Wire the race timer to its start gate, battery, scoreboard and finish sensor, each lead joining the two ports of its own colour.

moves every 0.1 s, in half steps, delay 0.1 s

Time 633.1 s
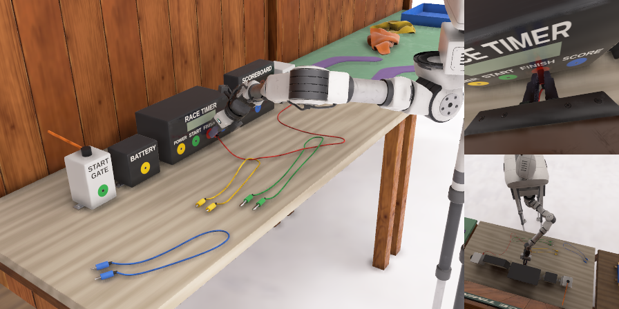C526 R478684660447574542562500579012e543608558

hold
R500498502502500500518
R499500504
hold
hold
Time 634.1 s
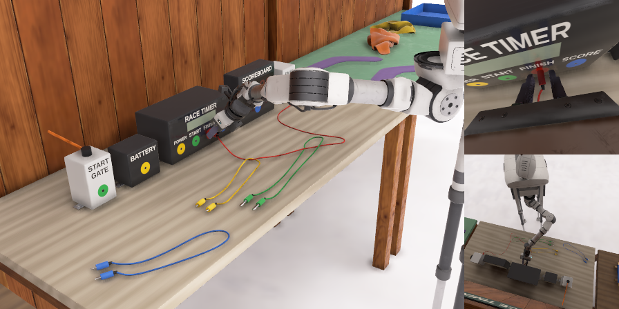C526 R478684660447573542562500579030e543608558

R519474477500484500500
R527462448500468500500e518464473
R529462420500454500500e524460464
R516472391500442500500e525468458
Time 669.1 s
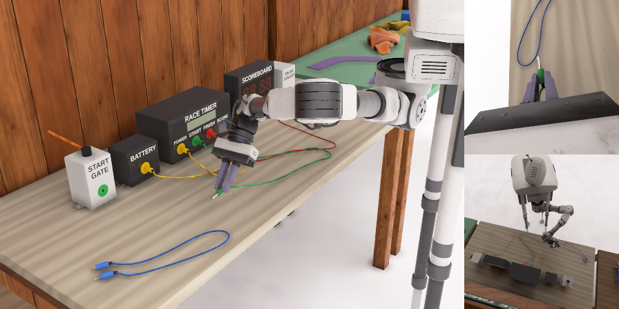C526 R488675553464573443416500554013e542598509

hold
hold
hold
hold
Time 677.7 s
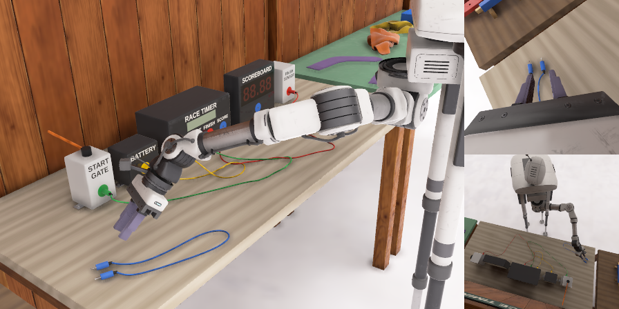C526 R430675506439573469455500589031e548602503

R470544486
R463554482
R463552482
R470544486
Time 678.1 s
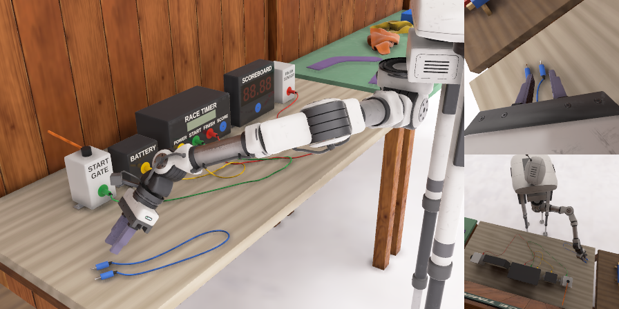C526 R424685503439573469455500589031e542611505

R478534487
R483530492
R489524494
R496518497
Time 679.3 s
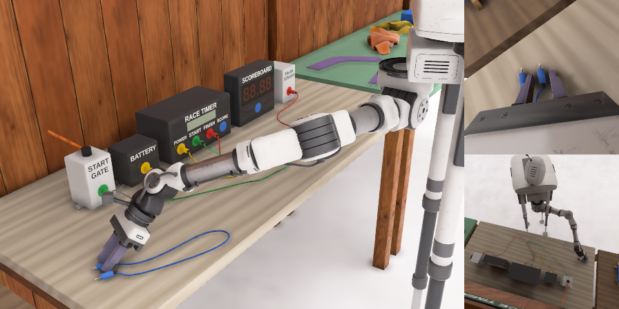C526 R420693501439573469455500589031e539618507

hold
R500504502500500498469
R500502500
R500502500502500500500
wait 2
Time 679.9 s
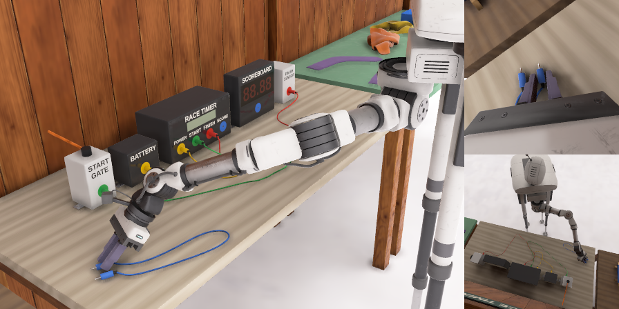C526 R420693501439573469455500589013e539618507

R498502502
hold
hold
hold
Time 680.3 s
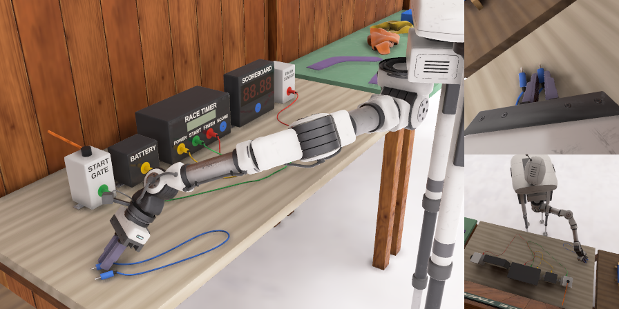C526 R420693501439573469455500589013e539618507

R500484502500506500500
R503466507500512500500
R513446527500518500500e523454486
R527444555500524500500
R541458588500526500500
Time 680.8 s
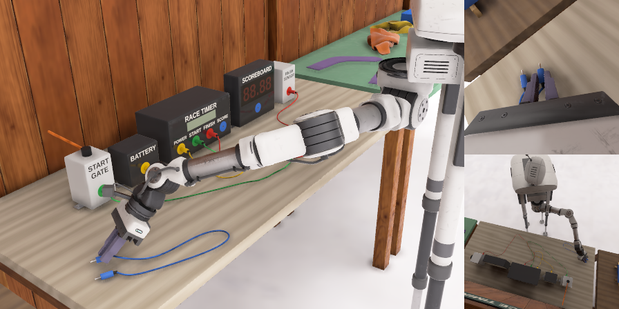C526 R421685505436573475463500593013e543610504

R555484611500524498500
R560498625500522498500
R559500627500520500500e515472499
R560500625500520500500e510474502
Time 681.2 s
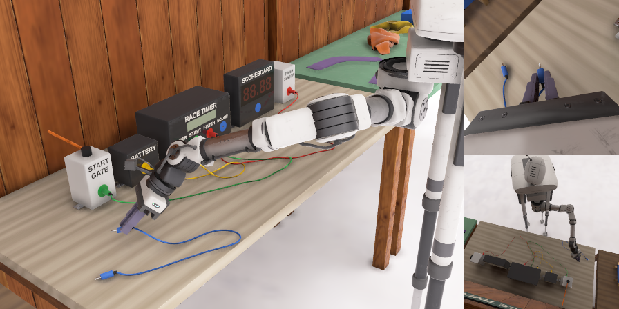C526 R433681527433573486479500598013e548603502

R562500625500520500500e503482505
R562500625500520498500e496488507
R560500625500520498500e489492512
R560500625500520498500e485494515
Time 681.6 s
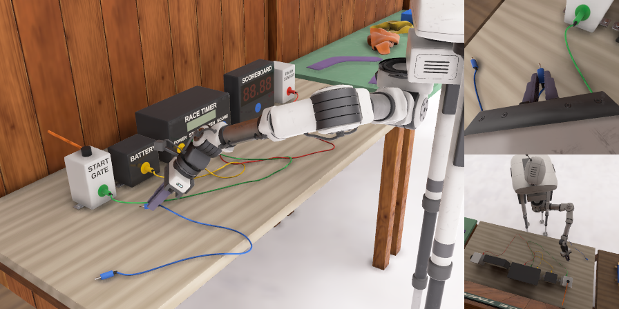C526 R445681552432573495493500600013e548600504

R560500625500520500500e480498516
R561500627500520500500e473500523
R560500625500520500500e467502530
R560500625500520500500e462504535
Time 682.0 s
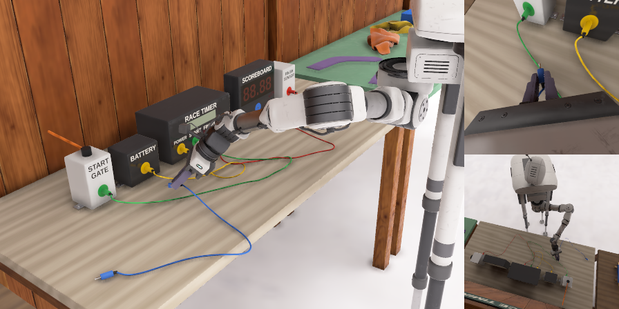C526 R458681578432573505507501600013e543600508

R560498625500520500500e459504540
R562498625500520498500e455506548
R562500625500520498500e452508555
R562500625502520500500e450508563
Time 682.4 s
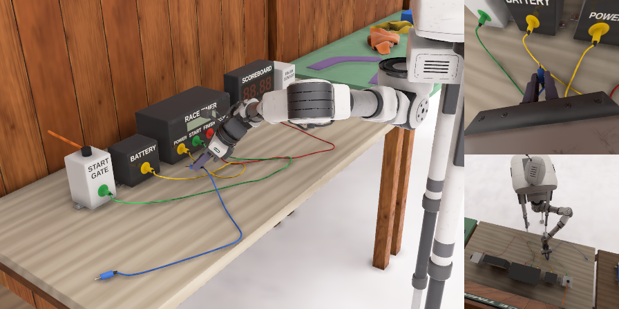C526 R471680603434573514521500598013e534601518

R562500625502520500500e450506571
R562498625500520500500
R562498625500520500500
R562498625500520500500e455516589
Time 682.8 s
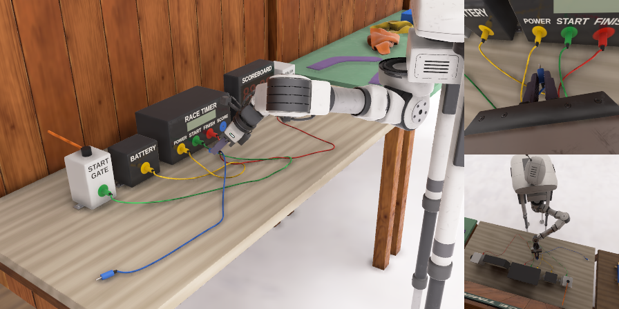C526 R483680628436573523535500594013e524603534

R560498625500520500500e460510594
R555500620500520500500e468506597
R547502610500520500500e475510591
R528508594500522500500e482514568
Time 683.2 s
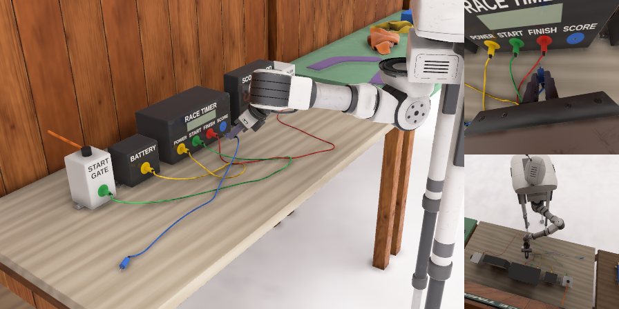C526 R495680653440573532547500588013e517605553

R507512575502522498500e489518545
R489516551502520498500
R483514531500516500500
R485508513
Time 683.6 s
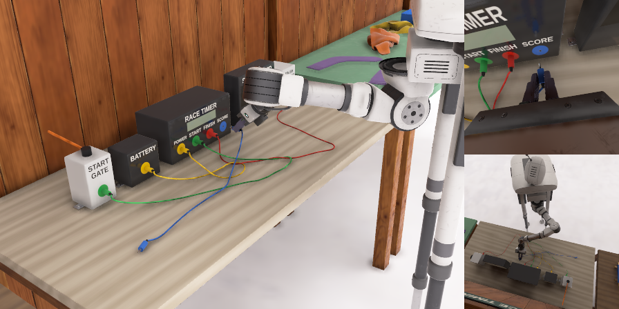C526 R496683667445573541559500580013e515608560

hold
hold
R500500500
hold
hold
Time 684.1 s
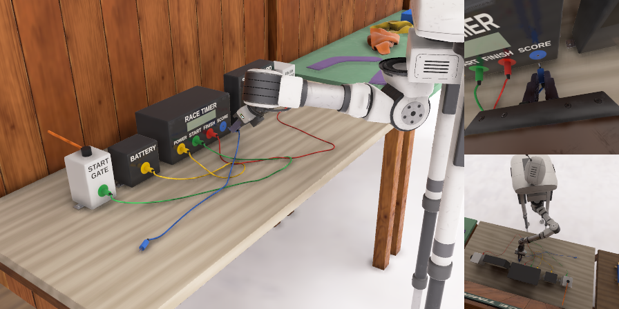C526 R495684668446573542561500579013e515609560

hold
R491500506500502500500
R483500511
R481502514
R483502513
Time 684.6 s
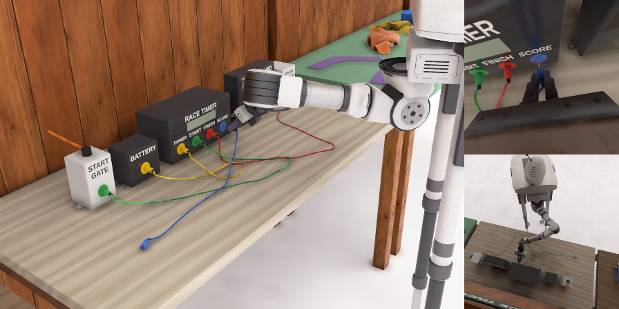C526 R493684670447573542562500578013e515609561

R483500511
R486500509
R488500508
hold
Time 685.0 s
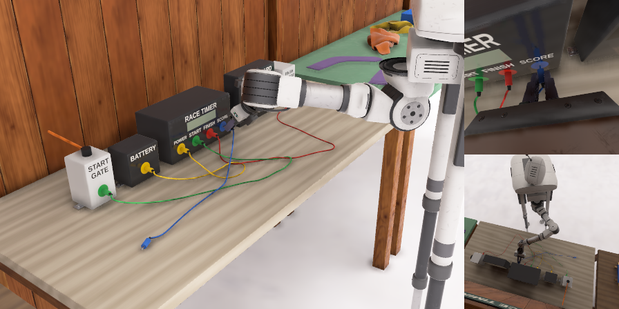C526 R490684672447573542562500578013e515610562

hold
R491500506
R483500513
R476500516
R476500517
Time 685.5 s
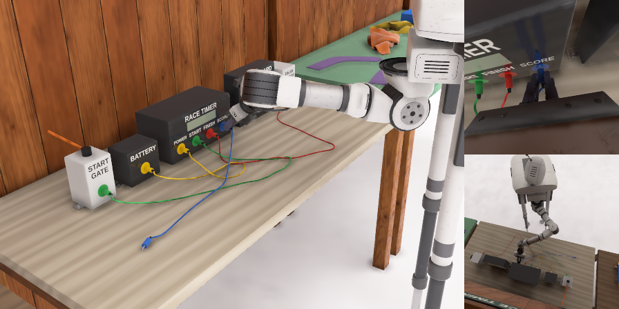C526 R489684673447574542562500579013e515610564

R476500516
R476500516503502505500e499502504
R477500514505502505500e499504504
Re499504504
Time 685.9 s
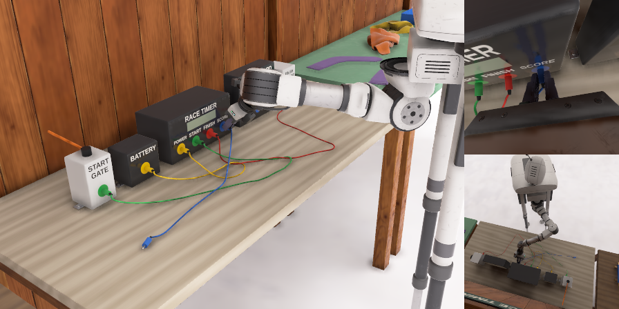C526 R489684673448575541562500578013e515609565

hold
hold
R483500511
R491500506
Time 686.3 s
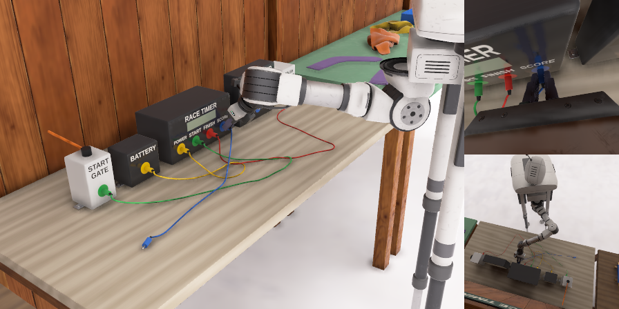C526 R489684673448575541562500578013e515609565

R496500501
R500500498
hold
hold
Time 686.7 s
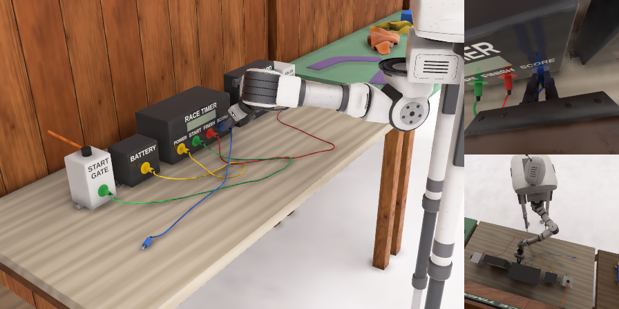C526 R489684673447573543562500578013e515610563

hold
hold
R498500500500500500518
hold
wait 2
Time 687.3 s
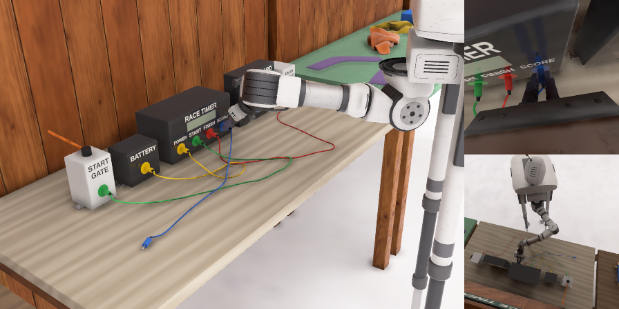C526 R488684673447573543562500578028e515610563

hold
hold
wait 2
R510488492500492500500
R519474477500480500500
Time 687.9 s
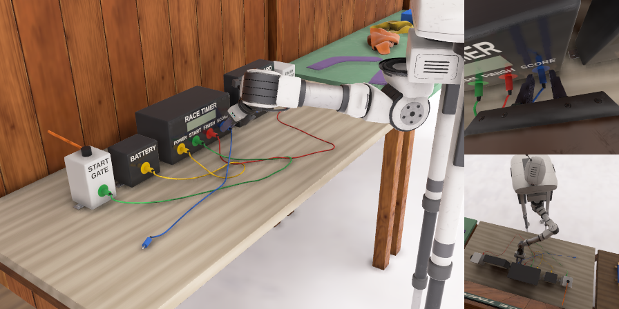C526 R488684673447573542562500578031e515610563

R519460447500464500500
R511456417500452500500e511462476
R487470387500446500500e514466460
R466486368500444500500e516476444
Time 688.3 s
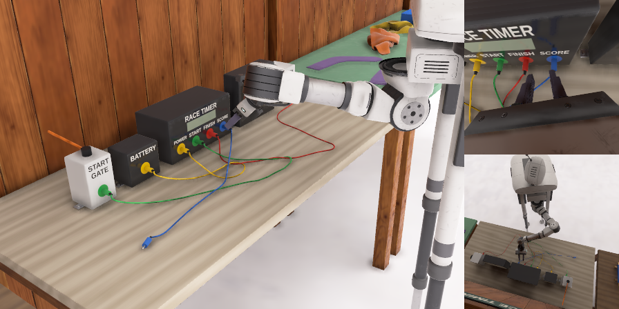C526 R491675657436573524535499594031e517603558

R450498359498446500500e516488434
R448498358498446500500e518490434
R448500358498446500500e520492435
R450500359500448500500e523494437
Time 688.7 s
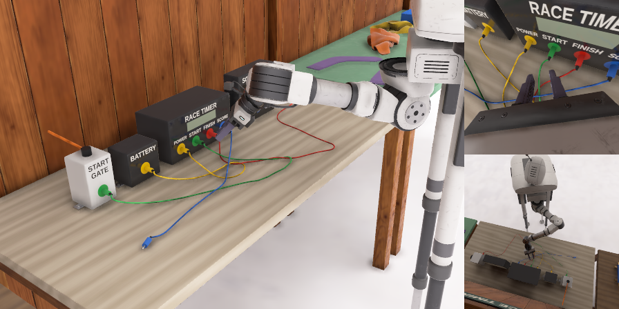C526 R482675632432573502503500600031e519601548

R450500359500448500500e525492440
R449500361500448500500
R449500361500448500500
R451500361498448500500
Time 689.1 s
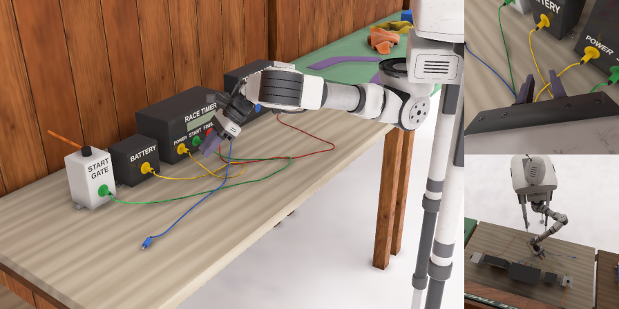C526 R470675600437573475462499593031e525601532

R451500361498448500500
R451500361500448502500
R451500361500448502500
R453500364500448500500
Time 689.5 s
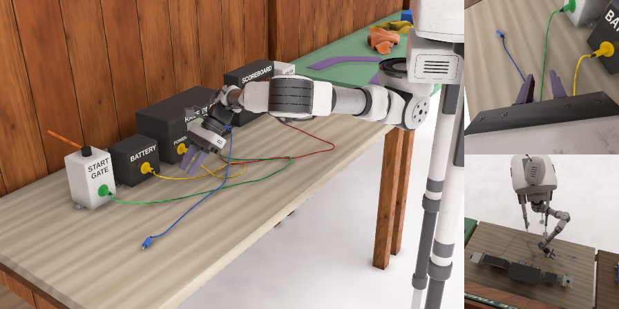C526 R460675572450573453431499573031e529602524

R453498364500450500500
R454498366500450500500
R460498379498456500500
R466500399498462500500
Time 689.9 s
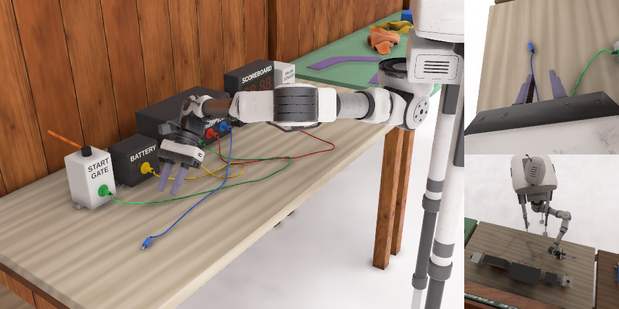C526 R451675545470574439411500545031e530606521

R473500425500472502500
R482498449500480502500
R491500474
hold
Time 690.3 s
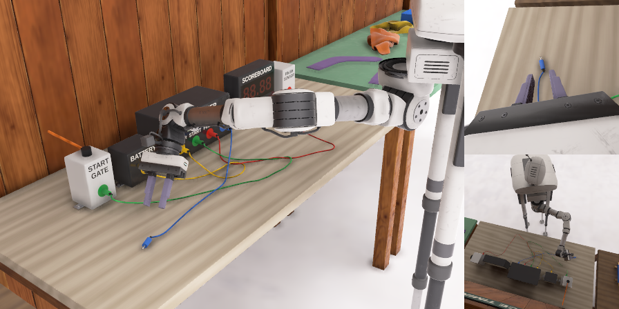C526 R447675534479573435405500531031e530608521

R500500500500500500500
hold
hold
hold
R496512491
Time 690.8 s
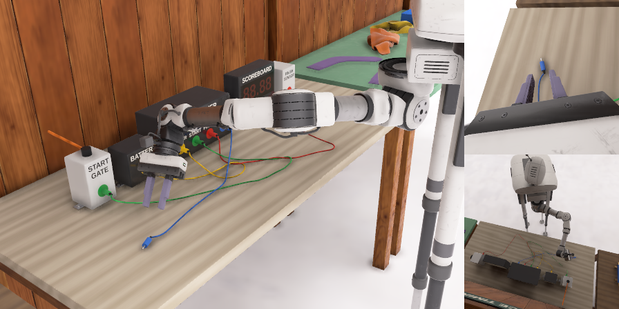C526 R446675533479573435405500530031e530608521

R492526482
R488544467500498500500
R488552459
R488552461
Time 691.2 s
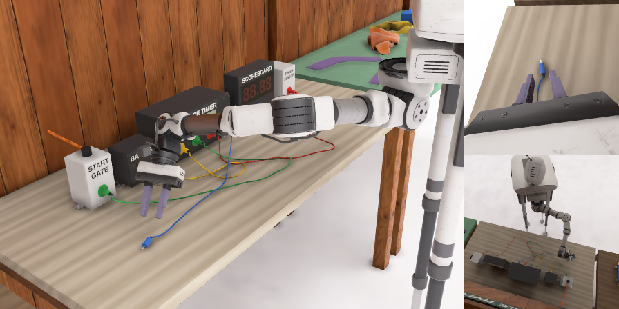C526 R444683528480573435404500530031e529613520

R488544467
R491536476
R496532481
R499524487500498500500
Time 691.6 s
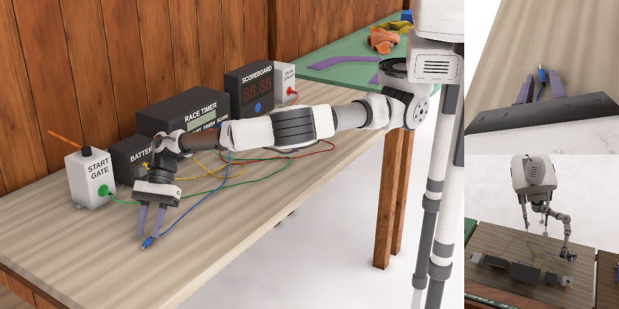C526 R443690523480573435404500530031e529617519

R499518494
hold
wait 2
R499504504500500500469
R501502506
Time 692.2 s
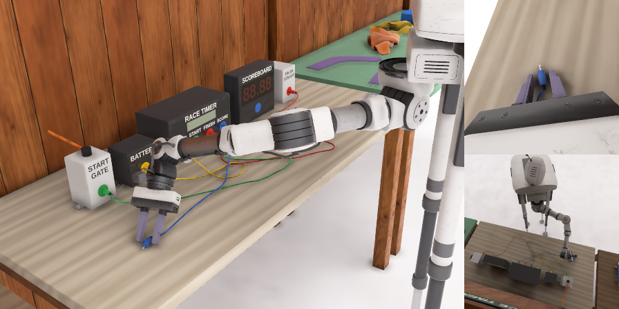C526 R442692521481573435404500529031e528619520

hold
hold
hold
hold
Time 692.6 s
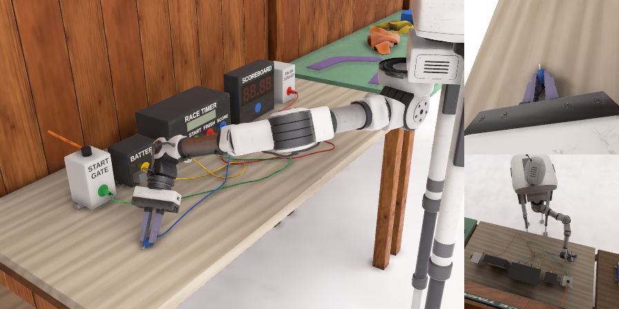C526 R443692522481573434404500529012e528619520

hold
hold
R500484502500510500500
R502464509500522500500
R514444530500534500500e533440470
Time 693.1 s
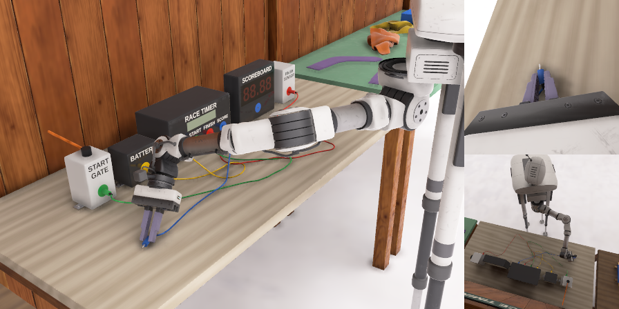C526 R443689523476573436406500535012e530616518

R528444561500542500500
R544462595500540500500
R555484618500536498500
R559496629500532498500
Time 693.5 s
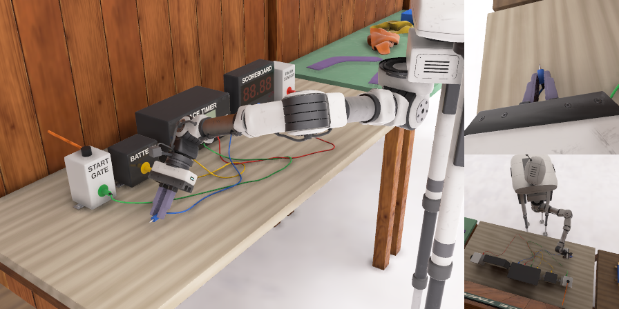C526 R451681540459573445420500560012e535605514

R561500629500532500500
R563502629500532500500
R561500629500532500500
R561498629500530498500
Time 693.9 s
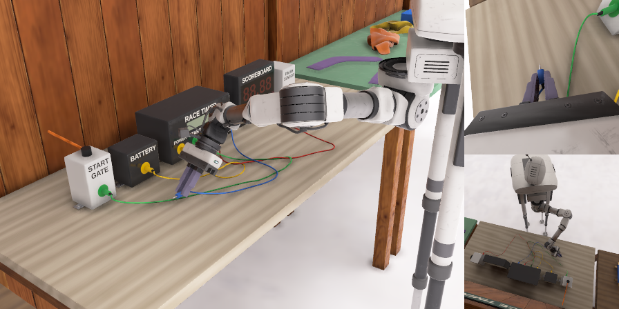C526 R462681563449573454433500575012e534603517

R561500629500530498500e470494547
R563500629500532500500e466496554
R563500629500532500500e465498560
R563500631502532498500e464506566
